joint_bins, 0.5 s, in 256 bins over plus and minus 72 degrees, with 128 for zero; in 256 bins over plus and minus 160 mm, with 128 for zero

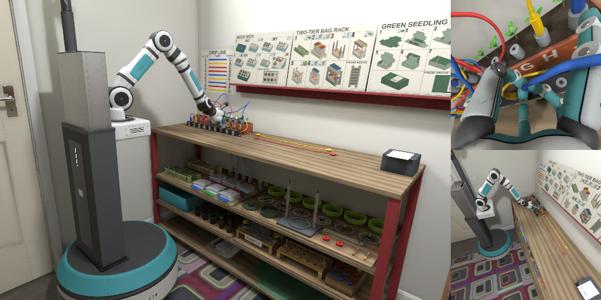R joints 13 34 114 140 30 24, 734 -66 844, 83 13 -54, -54 -9 -84, 2, tips 0 -8 127, 106 -35 135, 10 4 128, -9 4 127, -106 -35 135. Torso joints 563. Base. Camera -622 -1312 1173, 71 65 -27, 68 -74 2

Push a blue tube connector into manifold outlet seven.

128 130 128 129 129 126 33 128 125 130 131 127 125 129 136 133 125 135 133 123 126 123 128 128 128 128
